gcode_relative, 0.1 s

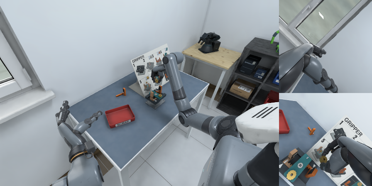R 570 -527 963, 1 -2 -100, 100 -1 1, 8, tips 16 28 123, 25 62 125, 6 45 64, -13 42 57. L 556 70 1204, 39 -92 -1, -91 -39 -14, 96, tips 17 13 122, 29 -106 124, 6 -107 125, -18 -107 121. Camera 198 255 1582, 42 -63 -65, -84 -55 0

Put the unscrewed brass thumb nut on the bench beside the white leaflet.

T1 G91 G1 X-6.3 Y-19.0 Z-5.0 A-0.2 B-0.1 C0.6 S0.0
T2 G91 G1 X0.0 Y-0.1 Z0.0
